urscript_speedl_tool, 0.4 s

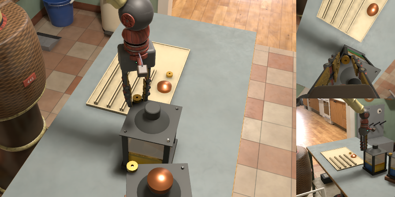R -18 685 664, 0 100 -1, 97 0 24, 36. Base. Camera 881, 2 72 69, 100 -2 0

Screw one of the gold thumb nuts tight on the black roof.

speedl(in_tool([0.000, 0.002, 0.001, -0.01, 0.01, -0.02]), a=5)
rq_move(255)
set_base([0.000, 0.000, 0.000])
